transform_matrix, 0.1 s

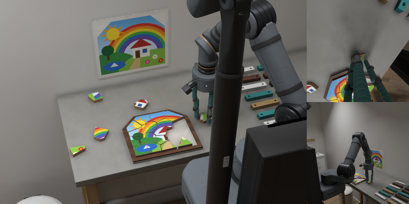R 467 -6 805, 0 0 -100, -42 -91 0, 43. Base. Camera -728 488 1947, 74 -19 -64, -27 -96 -2
matrix: 0.905 -0.425 -0.001 0.467 -0.425 -0.905 -0.002 -0.006 0.000 0.002 -1.000 0.805; gripper: 0.043
base: 0.000 0.000 0.000

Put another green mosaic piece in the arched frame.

matrix: 0.905 -0.425 0.005 0.467 -0.425 -0.905 0.002 -0.006 0.003 -0.004 -1.000 0.804; gripper: 0.003
